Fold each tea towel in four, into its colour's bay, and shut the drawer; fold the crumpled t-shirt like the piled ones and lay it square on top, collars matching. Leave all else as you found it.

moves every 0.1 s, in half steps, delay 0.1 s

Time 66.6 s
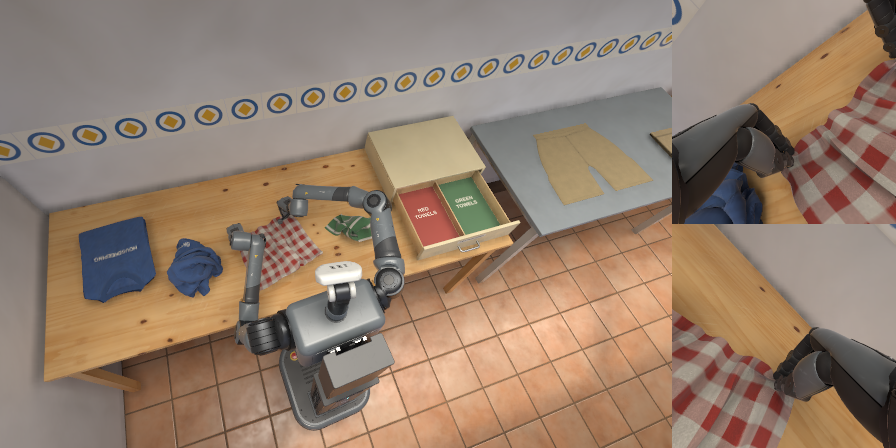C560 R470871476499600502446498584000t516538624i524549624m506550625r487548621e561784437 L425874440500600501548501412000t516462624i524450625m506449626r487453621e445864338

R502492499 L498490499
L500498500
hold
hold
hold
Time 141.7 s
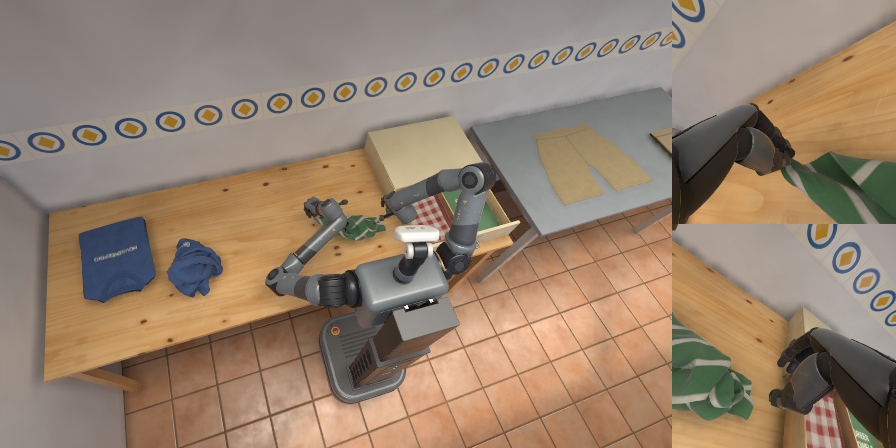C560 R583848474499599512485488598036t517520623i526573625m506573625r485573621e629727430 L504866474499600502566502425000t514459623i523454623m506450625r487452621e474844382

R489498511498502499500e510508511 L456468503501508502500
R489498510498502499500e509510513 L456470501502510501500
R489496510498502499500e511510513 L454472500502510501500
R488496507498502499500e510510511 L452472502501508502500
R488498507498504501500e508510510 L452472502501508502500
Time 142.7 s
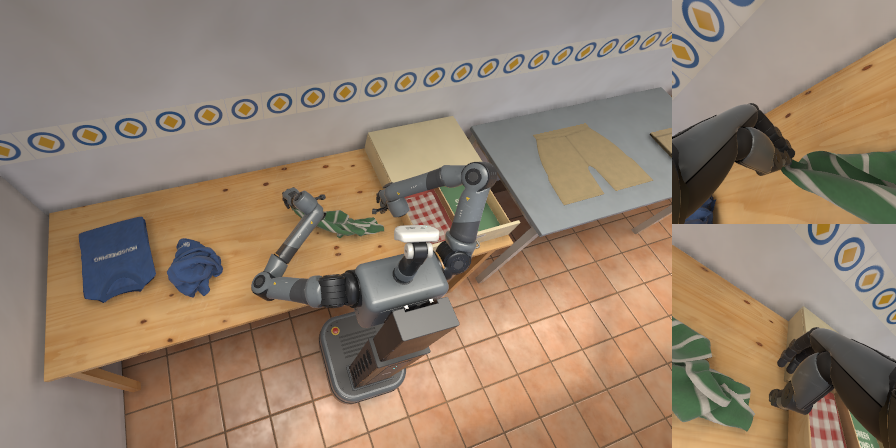C560 R577846478499600509490491599036t517520623i526573625m506573625r485573621e634732436 L481852475497600504555505417000t514459623i523454623m506450625r487452621e462835374

L500500500
hold
hold
hold
hold
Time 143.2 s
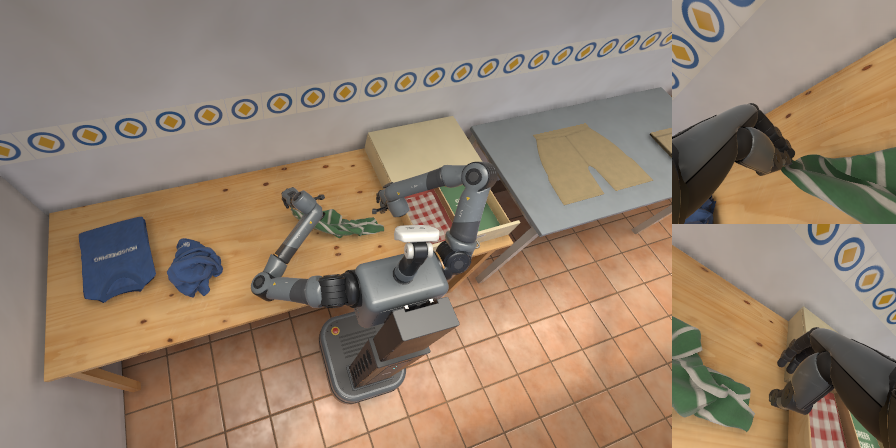C560 R577846478499600509490491599036t517520623i526573625m506573625r485573621e635733436 L480852475497600504555505416000t514459623i523454623m506450625r487452621e462835373

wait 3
R498498499 L500498500
R500492500e500492500 L500492500e500490500
R500480500e502480501 L500480500e500478500
R501466498e502466501 L500466500e500466500
R501456498e502458499 L501456498e500458500
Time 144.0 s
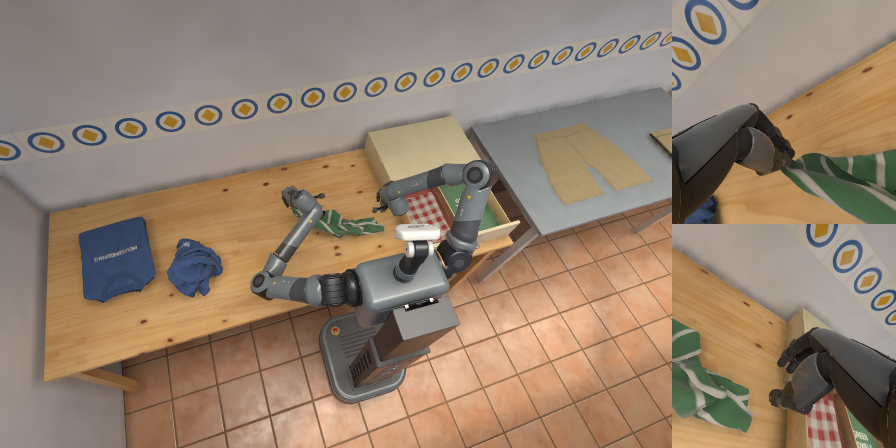C560 R577843478499600509490491599036t517520623i526573625m506573625r485573621e635731436 L480849475497600504555505416000t514459623i523454623m506450625r487452621e462832373

R500446500e506452493 L501446498e499454504
R500452500e505456495 L500450500e499456502
R500458500e502458499 L500458500e499460502
R500460500e500460500 L500462500e500462500
R500458500e501458498 L500460500e500460500
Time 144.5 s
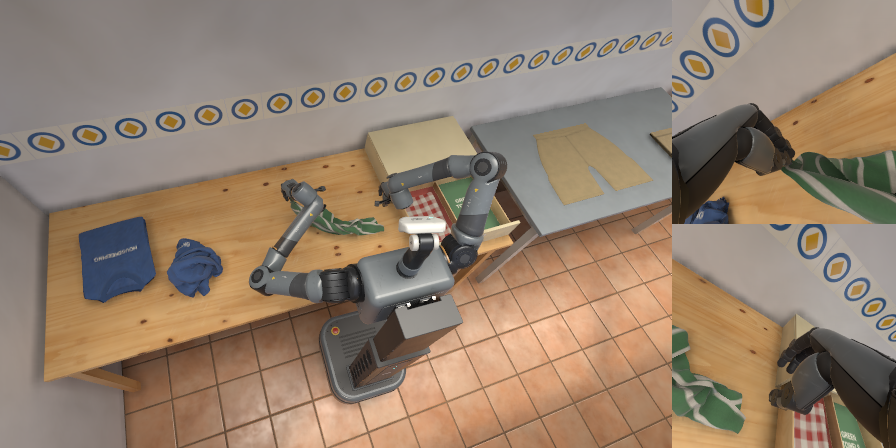C560 R577831478499600509490491599036t517520623i526573625m506573625r485573621e636719435 L481836475497600504555505416000t514459623i523454623m506450625r487452621e462821374

R500460500e499460502 L500460500e500460500
R500462500e499460502 L501460498e500460500
R500460500e500460500 L500460500e500460500
R500460500e500460500 L500460500e500460500
R500460500e499460502 L500462500e500460500
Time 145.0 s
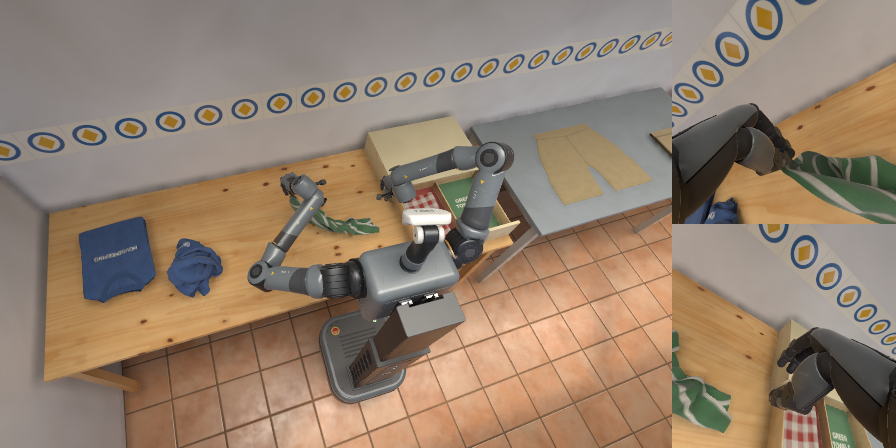C560 R577820478499600509490491599036t517520623i526573625m506573625r485573621e636708435 L480825475497600504555505416000t514459623i523454623m506450625r487452621e462810374

R500462500e499460502 L500462500e501460498
R500460500e500460500 L500460500e500460500
R501460498e500460500 L500460500e500460500
R501464498e497460503 L500462500e501460498
R500474500e492466508 L501472498e501464496
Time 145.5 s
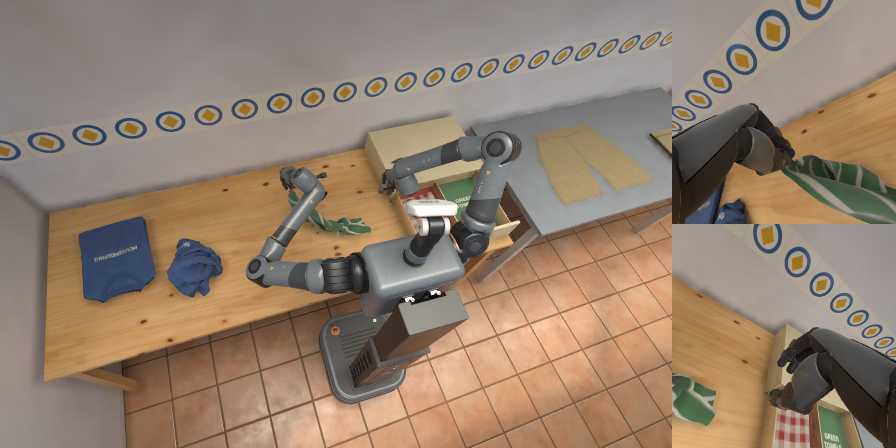C560 R577809478499600509490491599036t517520623i526573625m506573625r485573621e636697435 L480815475497600504555505416000t514459623i523454623m506450625r487452621e462799374

R500486500e492480506 L502486499e501478496
hold
hold
hold
hold
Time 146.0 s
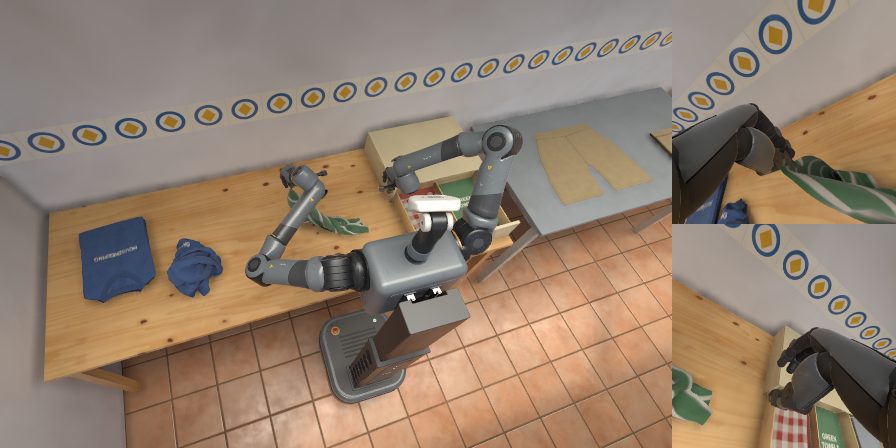C560 R577807478499600509490491599036t517520623i526573625m506573625r485573621e634693436 L481812475497600504555505416000t514459623i523454623m506450625r487452621e462794373

L500498500
hold
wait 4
R487506503498500499500t500504500i500496500m500496500r500496500e500514515 L493504494
R474516505t501508499i500495499m500498499e498528532 L487510488500502500500
R460524510498498499500t500502500i500497500m500498500r500498500e490542545 L477518484500506500500
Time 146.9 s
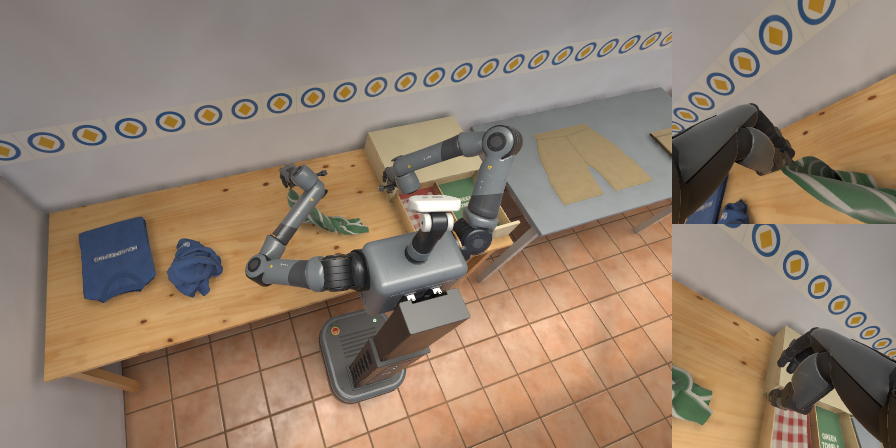C560 R576807478499600509490491599035t517521623i526572625m506572625r485572621e635694437 L480812475497600504555505416000t514459623i523454623m506450625r487452621e462795373

R449530511t500505499i500496499m500498500r500499500e474542543 L472524482500506500500
R446534510t501513497i499492498m500495499e455536536 L470526480498506499500
R446534508498498501500t500501500i500499500m500499500e447528527 L470524480498506499500
R448532509t500496501i500503501e448528523 L473524478500506500500
R450534507t499492502e449530520 L475526479500506500500
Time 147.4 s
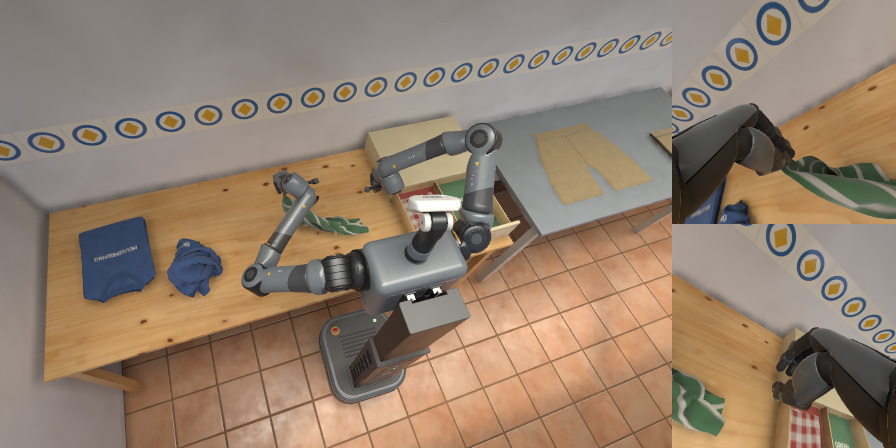C560 R563815481500600507488493599016t518533622i525564623m506567624r485569621e626704448 L473818470498600503550504414000t514459623i523454623m506450625r487452621e460794363

R450536507500498500500 L476526481500506500500
R450536507498498499500 L476526483500506500500
R450536507498498501500 L476526481498506499500
R451538506498498501500 L476526481498506499500
R453538506499496502500 L478528482500506500500
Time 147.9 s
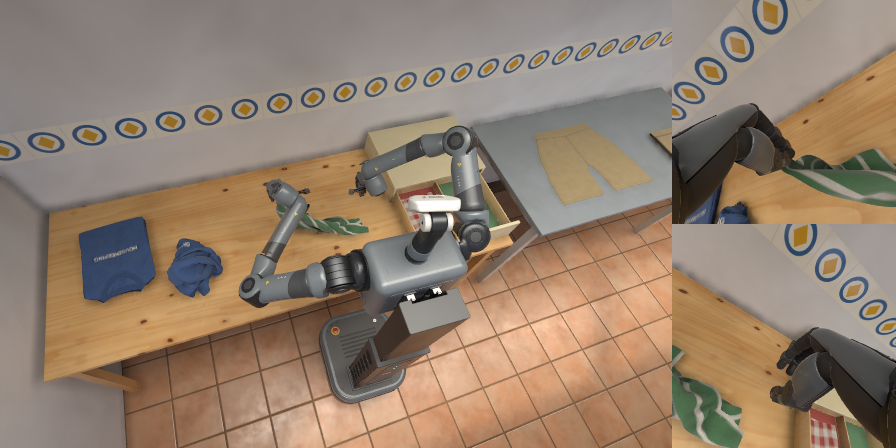C560 R550825483500600505487495599027t517525624i525569625m506569624r485569621e613713453 L466825465498600503545504411000t514459623i523454623m506450625r487452621e459793354

R453538506500496500500 L478528482500506500500
R453540504500496500500 L478526482500506500500
R453540504 L479528484500506500500
R453542504498496501500 L479530484500506500500
R453542504 L479528484500506500500
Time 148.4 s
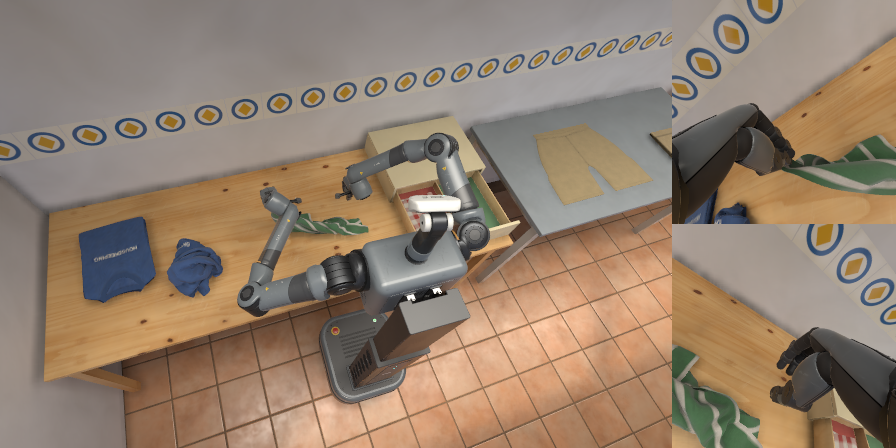C560 R537836485500600504484496599027t517525624i525569625m506569624r485569621e601725455 L461833460499600503540503408000t514459623i523454623m506450625r487452621e460792347

R456542503500496500500 L481528485
R456542503500496500500 L483530485500504500500
R456544503499496502500 L483530485500506500500
R456544501499496502500 L481530485500506500500
R456544501498496501500e480566499 L483530485500506500500
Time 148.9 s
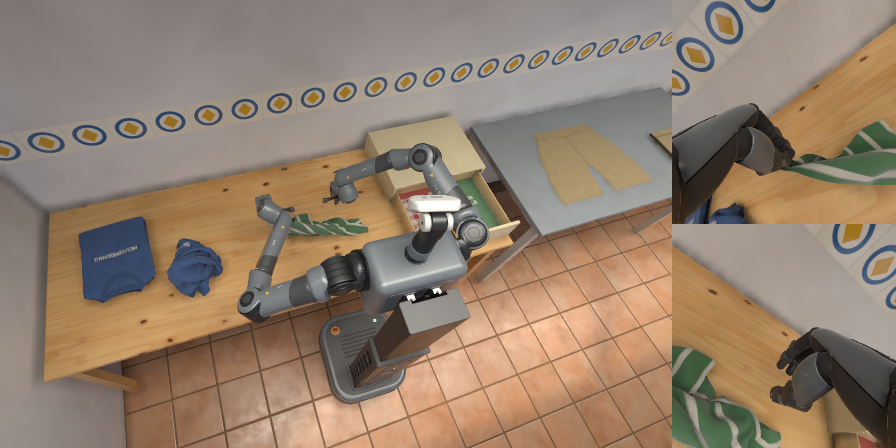C560 R525847486500600502481498598027t517525624i525569625m506569624r485569621e592738455 L455841456499600503536503407000t514459623i523454623m506450625r487452621e460792342

R458544501e482568497 L483530485500506500500
R467538501500498500500 L489524489
R473528499 L492518492499504502500
R486516498 L495510495
L499502498
